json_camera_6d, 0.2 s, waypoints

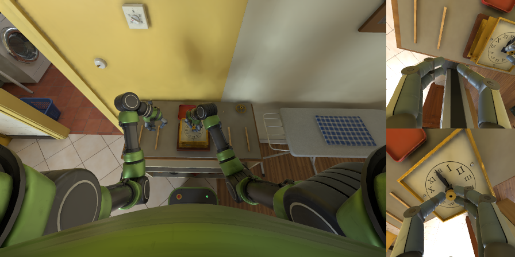R 3 -7 887, 1 47 89, 87 43 -23, 14, tips 0 -17 145, 12 14 146, -12 14 146. L -189 -9 779, 0 45 89, 99 -13 7, 23, tips 0 21 145, 12 -20 147, -12 -20 147. Base. Head 0 63. Camera 953, 0 -45 -89
{"right": {"position": [0.003, -0.007, 0.887], "rotation": [0.489, -0.774, 0.402, 0.872, 0.429, -0.234], "gripper": 0.014, "thumb": [0.000, -0.017, 0.145], "index": [0.012, 0.014, 0.146], "middle": [-0.012, 0.014, 0.146]}, "left": {"position": [-0.189, -0.009, 0.779], "rotation": [-0.149, -0.881, 0.450, 0.989, -0.132, 0.069], "gripper": 0.023, "thumb": [0.000, 0.021, 0.145], "index": [0.012, -0.020, 0.147], "middle": [-0.012, -0.020, 0.147]}, "base": [0.000, 0.000, 0.000], "head": [0.001, 1.099]}

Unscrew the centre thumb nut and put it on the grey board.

{"right": {"position": [0.001, -0.008, 0.886], "rotation": [0.764, -0.576, 0.293, 0.646, 0.682, -0.344], "gripper": 0.013, "thumb": [0.000, -0.016, 0.145], "index": [0.012, 0.015, 0.146], "middle": [-0.012, 0.015, 0.146]}, "left": {"position": [-0.189, -0.009, 0.779], "rotation": [-0.149, -0.880, 0.450, 0.989, -0.132, 0.069], "gripper": 0.024, "thumb": [0.000, 0.021, 0.145], "index": [0.012, -0.020, 0.147], "middle": [-0.012, -0.020, 0.147]}, "base": [0.000, 0.000, 0.000], "head": [0.002, 1.099]}
